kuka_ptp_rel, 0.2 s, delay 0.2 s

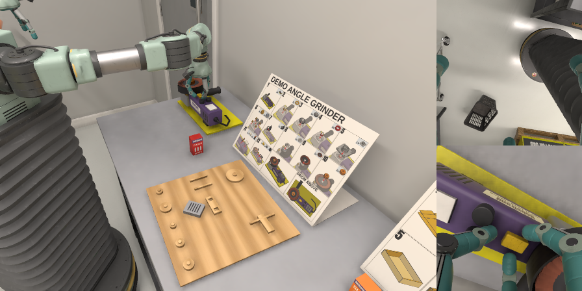R joints 92 54 -101 67 -115 98 118, 559 -459 106, 0 0 -100, 70 72 0, 35, tips 0 -25 146, 22 13 147, -22 13 147. L joints 114 49 -82 116 -113 133 -67, 392 227 338, 0 0 -100, 0 -100 0, 142, tips 0 82 147, 71 -41 147, -71 -41 147. Torso joints 403. Base. Camera -439 -868 663, 75 25 -61, 31 -95 0

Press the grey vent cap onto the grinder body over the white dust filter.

R: PTP_REL {A1 3.46, A2 5.01, A3 -0.97, A4 7.58, A5 -1.62, A6 2.50, A7 -1.14}
R: GRIP(58.0)
R: SET_thumb({thumb_x 0.0, thumb_y -13.7, thumb_z 0.0})
R: SET_index({index_x 12.2, index_y 6.0, index_z 0.0})
R: SET_middle({middle_x -11.8, middle_y 5.8, middle_z -0.1})
L: PTP_REL {A1 0.03, A2 -0.05, A3 0.08, A4 0.11, A5 0.04, A6 0.03, A7 0.15}
